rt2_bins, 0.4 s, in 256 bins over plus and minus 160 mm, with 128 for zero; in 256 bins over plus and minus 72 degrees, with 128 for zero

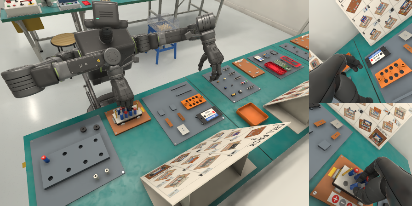R 491 -51 59, 0 -2 -100, 100 1 0, 3, tips 16 33 124, 16 57 126, 7 45 63, -10 43 55, -22 42 51. L 553 339 148, 0 0 -100, -100 0 0, 73, tips 15 -3 124, 24 -91 125, 6 -91 125, -10 -41 66, -21 -39 60. Base. Camera 960 -217 639, -55 37 -75, 50 86 5

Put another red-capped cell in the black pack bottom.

0 128 128 128 128 128 128 245 127 118 131 127 138 131 128 128 128 128 128 128 128 128 128 128 128 128 128 128 128 59 128 128 128 128 128 128 128 128 128 128 128 128 128 128 128 128 128 128
